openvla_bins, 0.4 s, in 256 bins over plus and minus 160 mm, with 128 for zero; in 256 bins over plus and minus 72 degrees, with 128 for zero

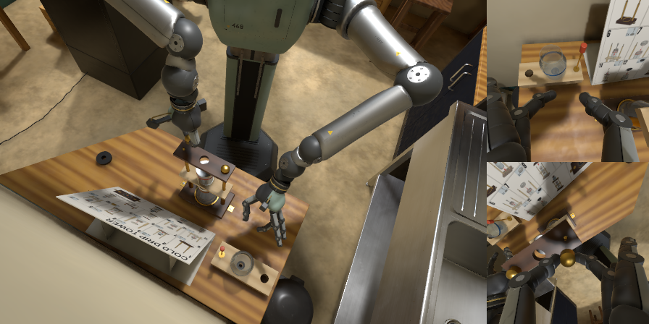R -155 -70 794, -9 46 88, -53 -77 35, 19, tips 0 -20 144, 23 87 142, 0 17 146, -23 78 145. L 32 192 880, -45 79 41, -79 -57 22, 35, tips 0 27 144, 23 -102 129, 0 -26 147, -23 -102 129. Base. Camera 1039, 9 -46 -89

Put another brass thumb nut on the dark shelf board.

116 138 128 128 126 129 9 128 128 128 128 128 128 128 128 128 128 128 128 128 128 128 128 128 128 72 128 128 128 128 128 128 128 128 128 128 128 128 128 128 128
